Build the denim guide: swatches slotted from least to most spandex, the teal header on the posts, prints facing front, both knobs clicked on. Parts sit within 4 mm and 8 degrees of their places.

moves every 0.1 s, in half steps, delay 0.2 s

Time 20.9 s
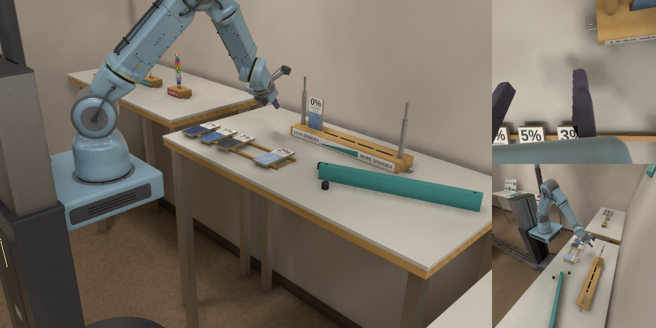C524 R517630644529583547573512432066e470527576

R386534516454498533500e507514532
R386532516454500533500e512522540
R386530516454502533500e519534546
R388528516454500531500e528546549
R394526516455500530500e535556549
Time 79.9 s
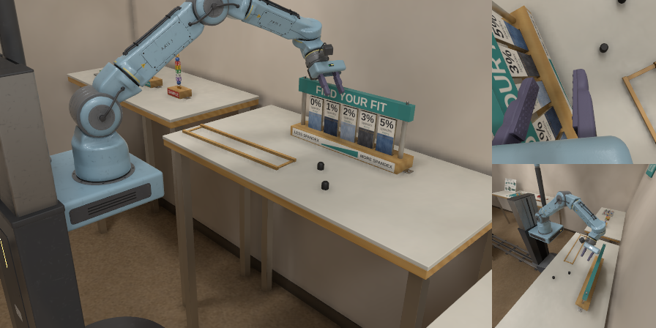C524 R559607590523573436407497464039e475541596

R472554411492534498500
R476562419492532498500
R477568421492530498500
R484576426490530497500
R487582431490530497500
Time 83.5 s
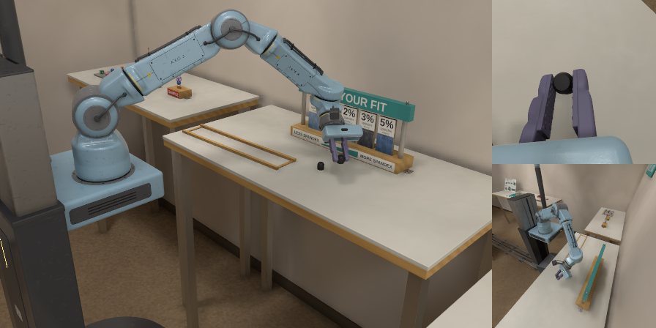C524 R568631554518573434405496470019e489551581

R581424543502440494500
R581424543499440491500
R581422543495442488500
R579424540492446485500
R575436541488454484500
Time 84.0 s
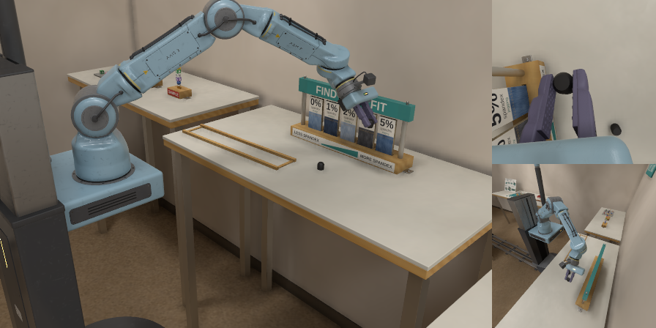C524 R590610566554571456436501423019e486545575

R567452539490462486500
R554476534492474491500
R543490529496484494500
R527504521
R515506513
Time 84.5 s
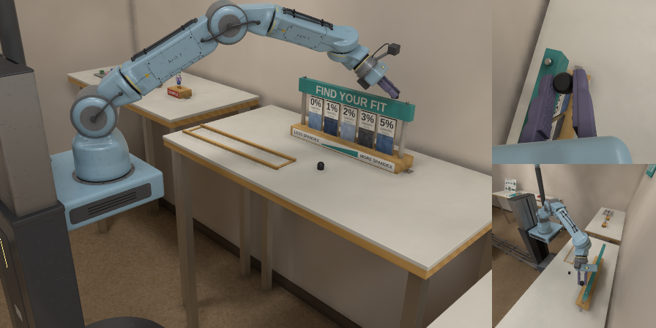C524 R606599575572562469461500408019e491552573

hold
hold
hold
R510502495
R520506492
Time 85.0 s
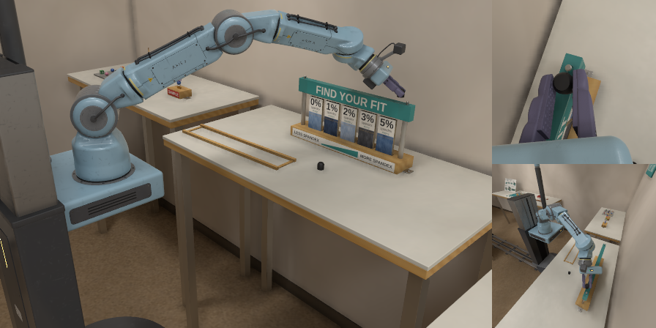C524 R608600577573562470462500407019e492555574

R523510488
R518510489
R511512493
R505518497
R500520500
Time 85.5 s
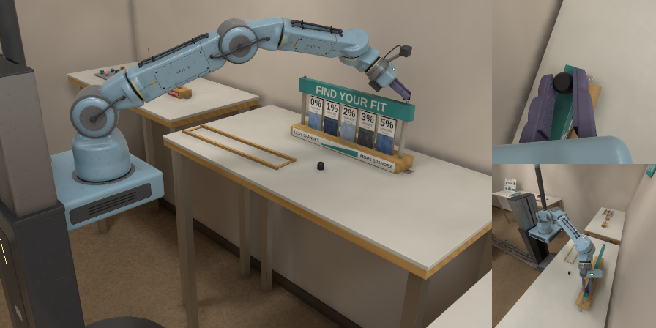C524 R613602575573562470462500407019e496562573

R498526499
R500524500500500500500
R500530500
R500530500
hold
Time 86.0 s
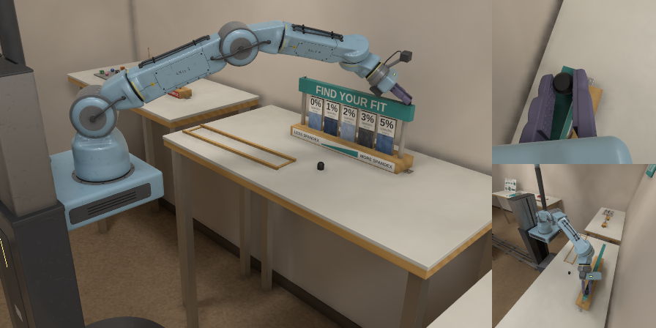C524 R613604575574560471462501407019e496562573

hold
R500522500
R500512500
R498504499
R498498499
R498496499
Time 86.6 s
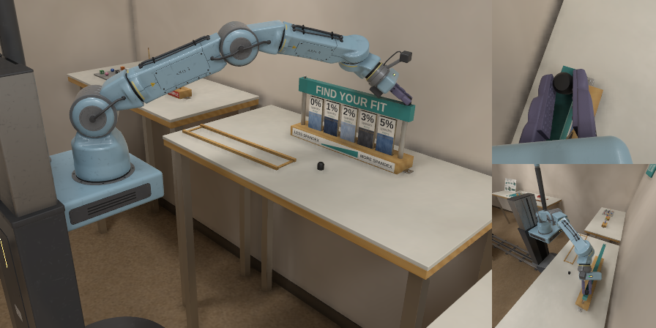C524 R613604575574561471462501407019e496562573

hold
hold
R498498499498500499520
R497500497
hold
R497496497
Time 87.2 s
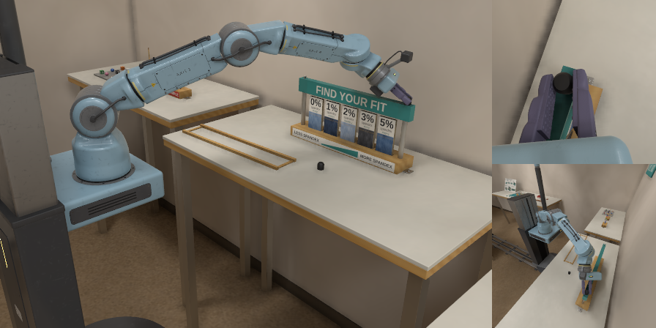C524 R613604575573561471462500407021e496562573

R494478498
R487464500
R475474500503506503500
R461498498506512506500e480462496
R434510496511522510500
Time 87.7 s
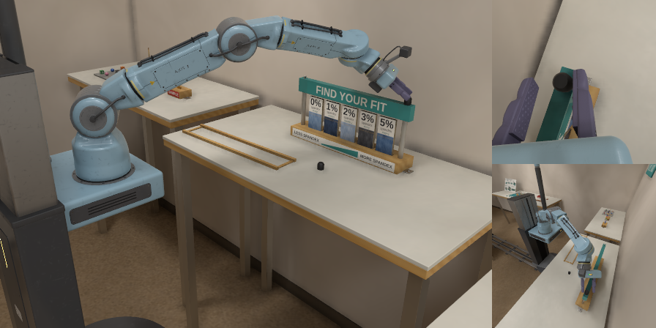C524 R610599575572562470461501408039e493557573

R408516491514530515500
R392526495514538515500
R389540498512542514500
R396552504506544513500
R403560507503544509500
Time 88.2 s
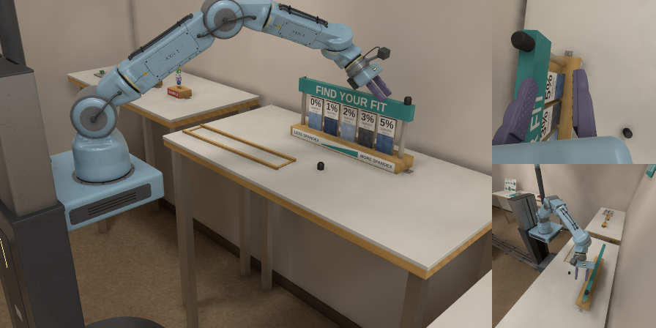C524 R589604573557572460439504421039e483541576

R413570510502544507500
R416578513498544506500
R426586516495542503500
R433590518494540500500
R439594520492538499500
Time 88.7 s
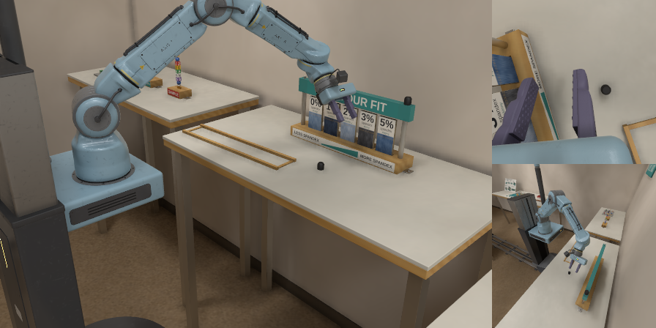C524 R563624576530576442411501454039e480541587

R448586519490534497500
R463566516492526498500
R476540509496516499500
R488520505498508499500
hold
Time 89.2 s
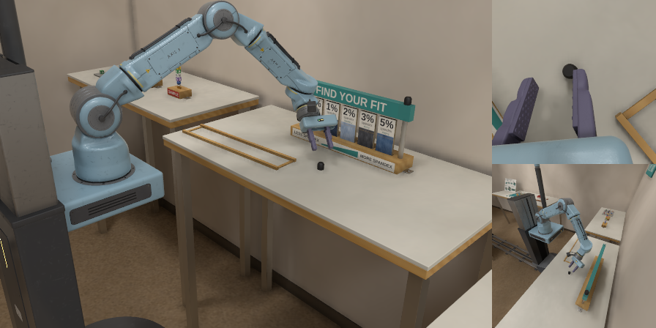C524 R551642580515571431402500479039e483553598

hold
hold
R504510493
R509524484
R511536478
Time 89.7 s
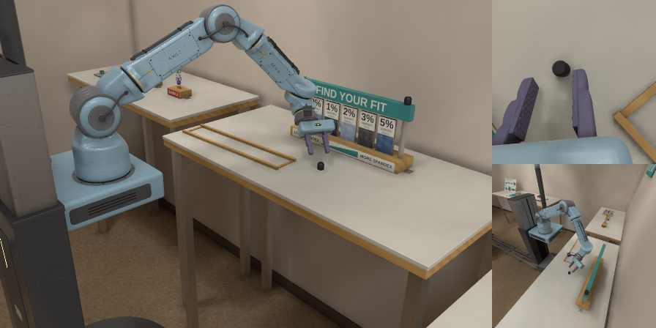C524 R550644580514571430402500481039e483554599

R511536480
R509528486e516518488
R507518492500500500461
hold
R502504501
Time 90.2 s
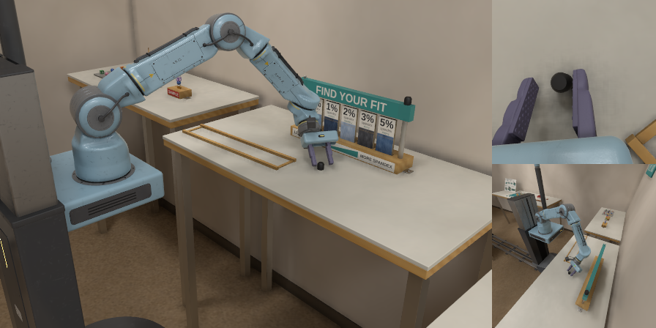C524 R553653575513571430402500481038e488560597

R502500501
hold
hold
hold
hold
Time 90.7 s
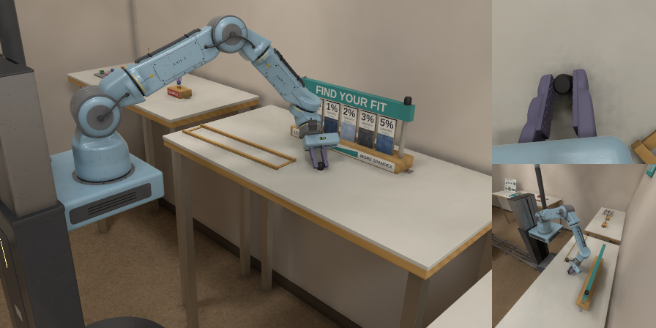C524 R553653575513571430402500481019e488560597

hold
R500492500
R499482502500498500500
R496466511502494501500
R492450525502490501500
R484434543502482501500
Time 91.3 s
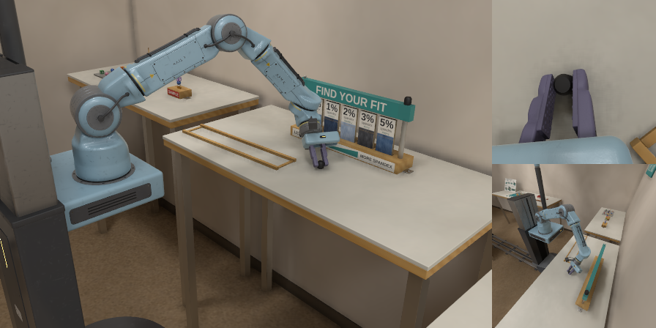C524 R553650576514571431402500480019e486557596

R479426558502476501500
R477424570502472501500
R477426579501468503500
R478430581501466503500
R482430582502466501500
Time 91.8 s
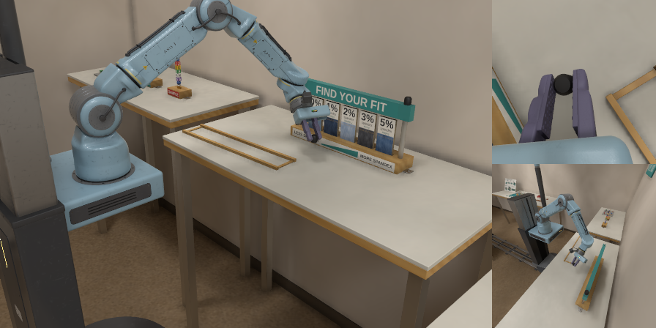C524 R548632591528572437408500460019e473541600

R484432587500468500500
R486434594500466500500
R488440595501466498500
R490440597501466498500
R493444601499466497500
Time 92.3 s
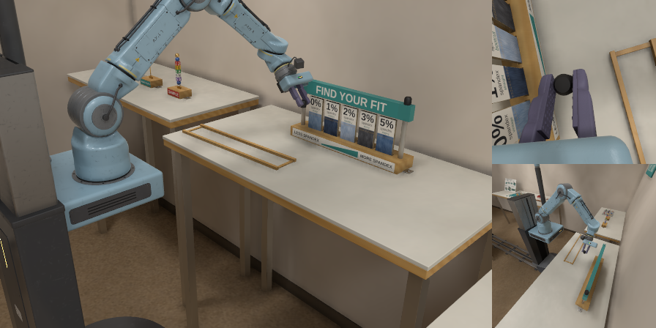C524 R543613614546573449426500433019e461531603

R498450598497466497500
R503458595497470497500
R507470582499476497500
R516488562500484500500
R520500542500490500500
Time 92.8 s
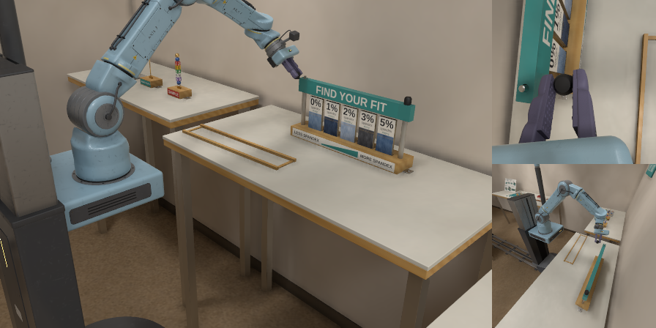C524 R543599643561571465451500413019e456531608

R519506527
R512506514
hold
hold
hold
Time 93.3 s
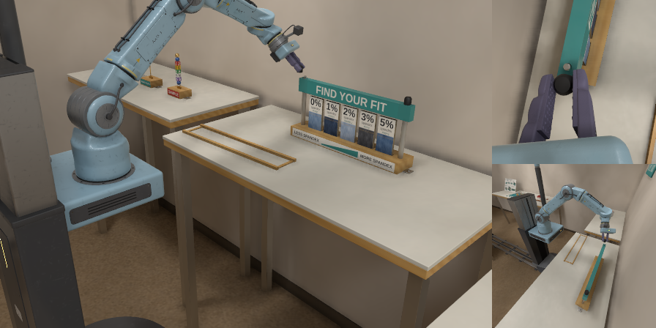C524 R546600649563571468454500411019e459536612

R508502494
R516506488
R519508487
R516508490
R511512493
R505518497
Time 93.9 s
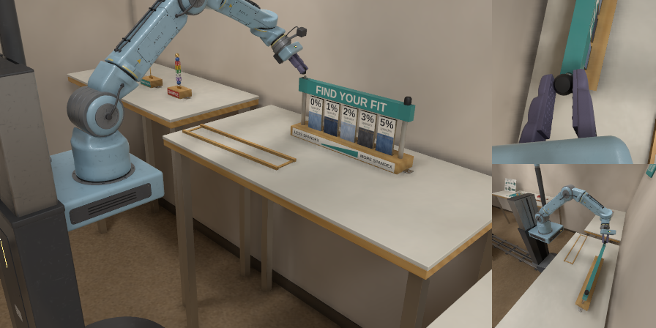C524 R550601647563571468454500411019e461537611

R500522500
R500526500
R500526500
R500532500
hold
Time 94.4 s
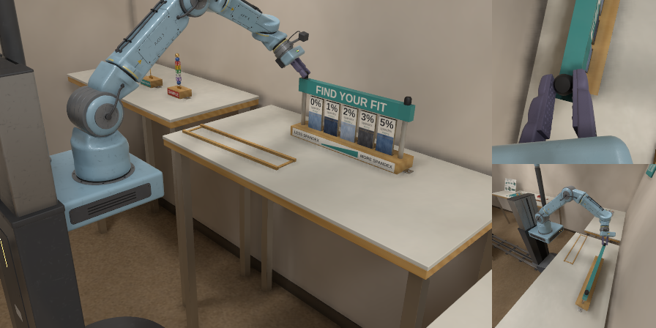C524 R550604647564570468454502411019e461538612

R500532500
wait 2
R500522500
R500514500
R500506500
R500498500
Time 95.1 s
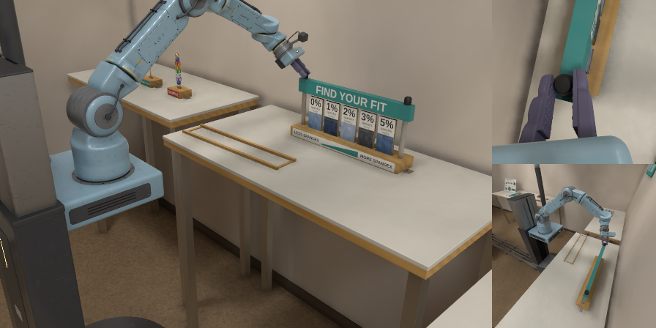C524 R550604647564570468454501411019e461538612

R500496500
hold
hold
R498498499500500500520
R499500497e504498493
R497500495
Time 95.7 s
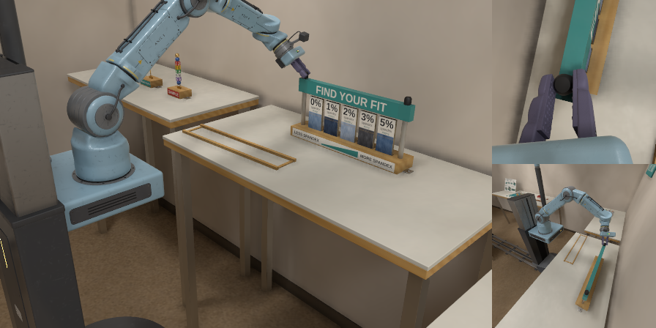C524 R550604647563571468454500411019e461538612

R497496497
R493480502
R489464501
R485468495
R481482488500500500533
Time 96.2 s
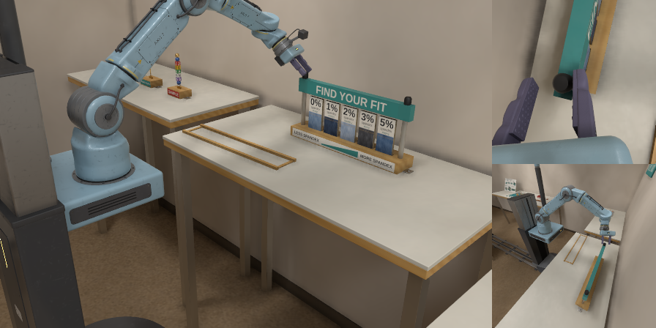C524 R549599646563571468454500411039e460535610

R470484476
R457480463
R450480454
R446484451
R446490453
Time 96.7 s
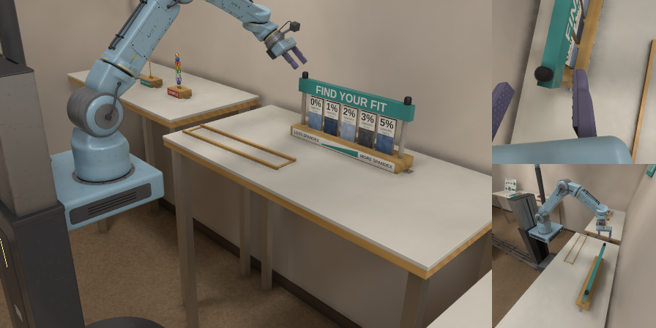C524 R538594637563571468455500411072e452525603

R449494456
R462498467
R478498478
R490500491
hold
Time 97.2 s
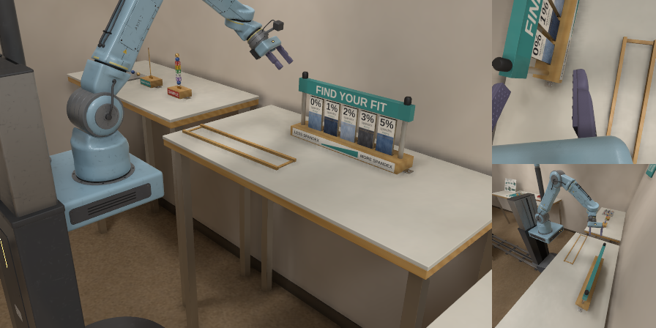C524 R528592629563571468455500411072e443516596

hold
hold
hold
hold
hold
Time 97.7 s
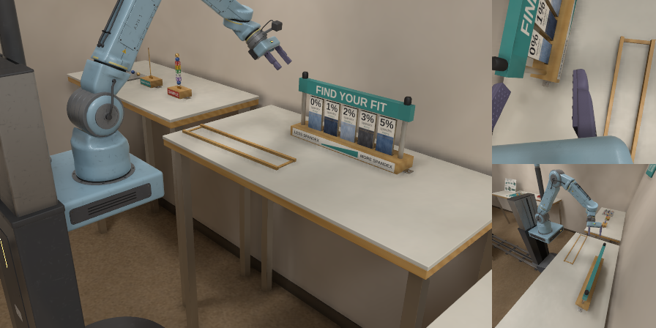C524 R528592628563571468454500411072e443516595

hold
hold
hold
hold
hold
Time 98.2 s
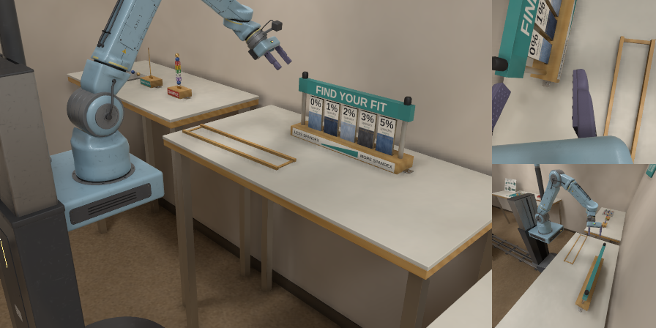C524 R528592628563571468454500411072e443516596

done
